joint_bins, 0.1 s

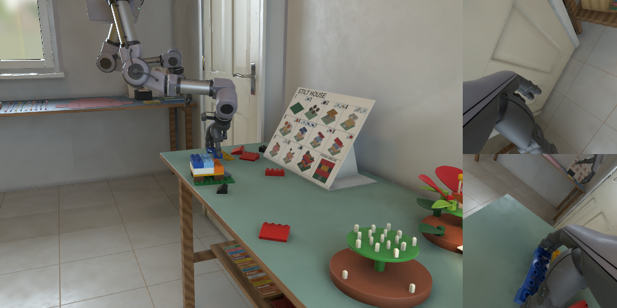R joints 5 14 79 49 -95 -105, 363 -277 41, 0 0 -100, -22 97 0, 90, tips 13 -4 124, 25 100 125, 5 101 125, -11 40 61, -27 38 56. L joints -29 11 126 -4 -89 -1, 218 359 152, -47 26 -85, -88 -3 48, 96, tips 15 12 123, 26 -105 124, 5 -106 125, -16 -106 122, -39 -101 104. Torso joints 576. Base. Camera 254 -1757 428, 11 96 -26, 99 -12 0

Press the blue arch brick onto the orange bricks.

128 136 131 137 127 130 198 128 128 128 128 128 128 128 128 128 128 128 128 128 128 128 128 128 128 128 128 128 255 128 128 128 128 128 128 128 128 128 128 128 128 128 128 128 128 128 128 128
